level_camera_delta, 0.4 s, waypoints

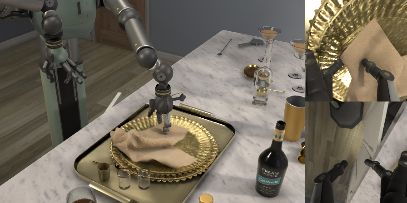R -383 689 1359, -1 100 0, 99 1 -14, 42, tips 0 -31 145, 23 103 129, 0 29 147, -23 99 132. L 45 826 1210, 2 100 -7, 33 -7 -94, 30, tips 0 23 145, 23 -101 130, 0 -25 146, -23 -102 129. Camera 861, 0 50 86, 100 0 0

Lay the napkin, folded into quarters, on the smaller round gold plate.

R500500500500500500501t500500500i500500500m500500500r500504496 L500500500500500500485t500492499i500498498m500508500r500499500
